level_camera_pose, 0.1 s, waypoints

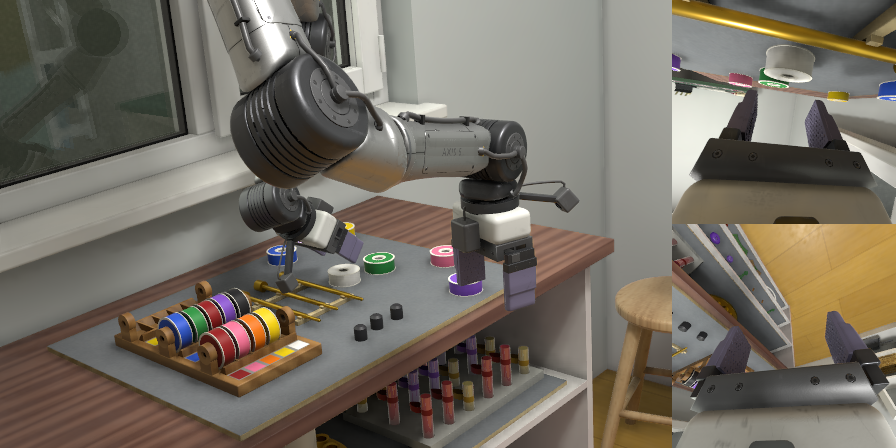R 151 481 1165, 0 100 0, 44 -1 -90, 94. L -50 555 1570, 54 64 55, -71 0 70, 60. Camera 628, -3 31 95, 100 10 0
R538620541500600500544499410094 L487639642554564555429500570060

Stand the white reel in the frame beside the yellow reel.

L487646642
